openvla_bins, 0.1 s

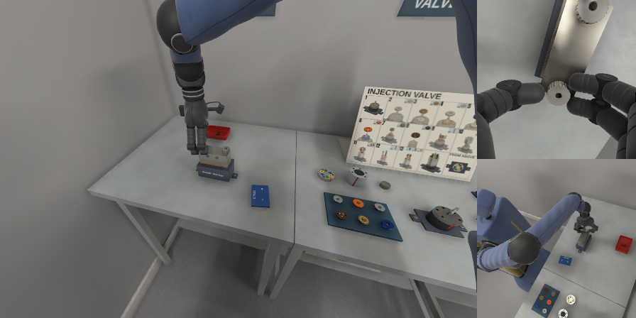R -128 -43 610, 0 76 65, 0 65 -76, 25, tips 0 -25 158, 15 23 160, -15 23 160. Base. Head 3 40. Camera 479, 0 -76 -65

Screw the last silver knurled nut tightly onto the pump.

127 128 128 128 98 103 42 128 128 128 128 128 128 128 128 128 128 128 128 128 128
